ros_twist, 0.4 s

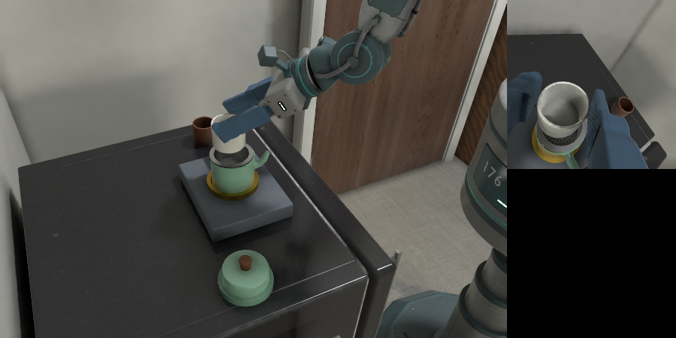R 623 -194 190, 67 -50 -55, -54 -83 9, 58. Base. Camera 792 487 635, -23 -74 -64, -96 29 0

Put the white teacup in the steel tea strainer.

twist: {linear: {x: -0.012, y: -0.010, z: -0.040}, angular: {x: 0.01, y: 0.00, z: -0.03}}
gripper: {position: 0.048}
cmd_vel: {linear: {x: 0.000, y: 0.000}, angular: {z: 0.000}}
